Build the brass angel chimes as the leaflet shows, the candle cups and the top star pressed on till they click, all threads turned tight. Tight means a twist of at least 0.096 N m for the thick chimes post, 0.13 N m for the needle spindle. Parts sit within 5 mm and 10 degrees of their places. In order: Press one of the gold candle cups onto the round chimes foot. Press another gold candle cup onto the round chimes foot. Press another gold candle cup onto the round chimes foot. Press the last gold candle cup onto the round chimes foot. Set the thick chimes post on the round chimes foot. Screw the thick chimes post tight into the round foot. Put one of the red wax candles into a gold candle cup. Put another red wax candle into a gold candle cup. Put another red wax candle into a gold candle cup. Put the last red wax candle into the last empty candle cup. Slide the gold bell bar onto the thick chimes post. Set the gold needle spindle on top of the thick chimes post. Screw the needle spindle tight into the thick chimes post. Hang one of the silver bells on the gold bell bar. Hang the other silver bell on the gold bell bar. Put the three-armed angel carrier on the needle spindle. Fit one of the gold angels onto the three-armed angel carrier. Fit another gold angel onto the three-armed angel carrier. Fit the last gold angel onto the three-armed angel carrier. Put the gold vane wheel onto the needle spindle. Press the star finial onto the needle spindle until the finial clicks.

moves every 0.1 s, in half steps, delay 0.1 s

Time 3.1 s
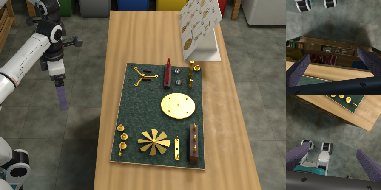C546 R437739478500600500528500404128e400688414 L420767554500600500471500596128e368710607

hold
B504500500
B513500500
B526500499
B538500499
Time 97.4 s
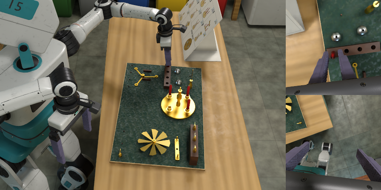C546 R455739424501600500452500412128e384688405 L542806598515599499490501400026e464751629

hold
hold
hold
hold
hold
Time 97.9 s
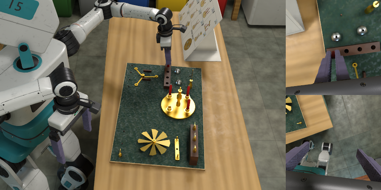C546 R455739424500600500452500412128e384688405 L542806598515599499490501400011e464751629

hold
L500500500500500500505
hold
hold
L500472500
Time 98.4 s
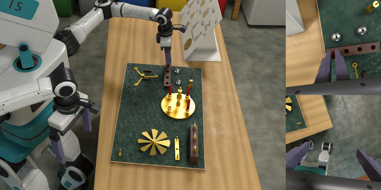C546 R455739424500600500452500412128e384688405 L542806598515599499490501400011e464751629

L497448497
L480442473
L459452444
L442472421
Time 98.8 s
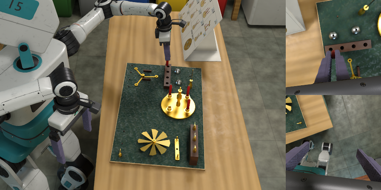C546 R455739424500600500452500412128e384688405 L539796594515599499490501400011e465751628

L433490406499498502500
L437500395
L450500387
L474502381e556452464
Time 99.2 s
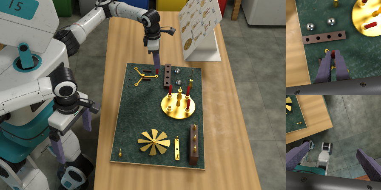C546 R455739424500600500452500412128e384688405 L526794573515599500491501400011e466749628

Re499494497 L499502378e571430448
L524502379
L544498384498498499500
L554500390
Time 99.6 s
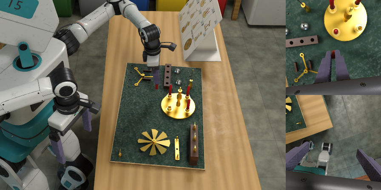C546 R455739424500600500452500412128e384688405 L527794548514599500491502400011e481736617

L560500398
L550500418e545470421
L539500442e528480442
L522500470
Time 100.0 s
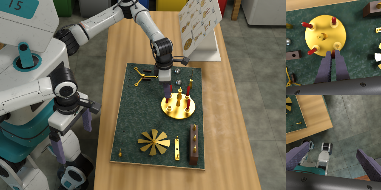C546 R455739424500600500452500412128e384688405 L537794528514599500492501400011e494726597

hold
hold
hold
L502508501
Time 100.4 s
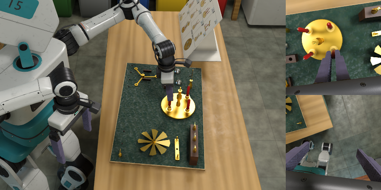C546 R455739424501600500452500412128e384688405 L539794526515599499492501400011e496725593

L502518501
L502522501
L500520500
L500520500
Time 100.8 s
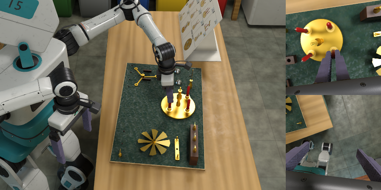C546 R455739424500600500452500412128e384688405 L539797526515599500492501400011e496726593

L500520500
L500514500
hold
hold
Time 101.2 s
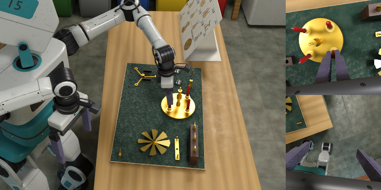C546 R455739424501600500452500412128e384688405 L539800526515599499492501400011e496728593

hold
L500502500
L502500501500500500512
hold
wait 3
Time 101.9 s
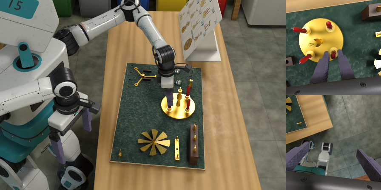C546 R455739424500600500452500412128e384688405 L539800526515599499492501400023e496728593

hold
L500494500
L500474500
L500452496500502500508
L502440473501520503500
